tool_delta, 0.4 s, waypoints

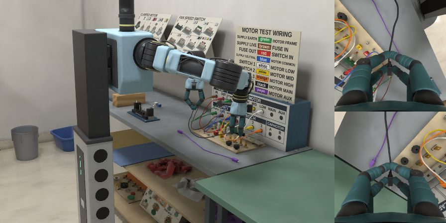R 289 531 1568, -4 100 6, 30 -4 95, 0, tips 18 -5 129, 19 5 130, -19 11 131, -19 -11 131. L 125 478 1777, -1 100 0, -99 -1 12, 0, tips 19 4 129, 19 -6 130, -19 -12 131, -19 9 130. Base. Camera 1437, 0 27 96, 100 -1 0

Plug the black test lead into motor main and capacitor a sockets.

R464544506496502450500t500523485i500466473m500462473r500538473 L517401456501500577500t500478485i500535473m500538473r500463473 B500500500
